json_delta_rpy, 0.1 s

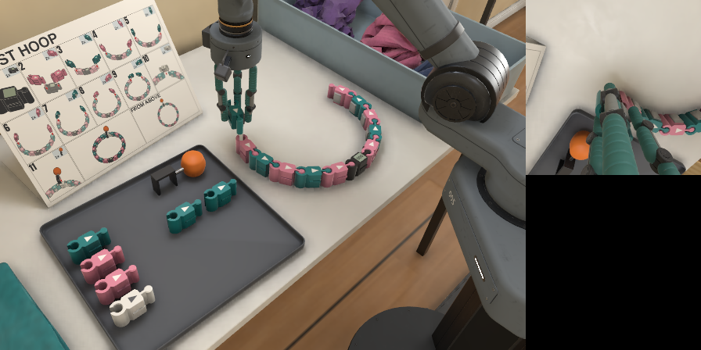R 503 -360 93, 0 0 -100, -89 -45 0, 42. Base. Camera 493 463 766, -4 -68 -73, -100 3 3

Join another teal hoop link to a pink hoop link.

{"arm": {"position": {"x": -1.5, "y": -4.2, "z": -5.6}, "rotation": {"roll": -0.2, "pitch": 0.0, "yaw": -1.8}, "grip": 0.24}}
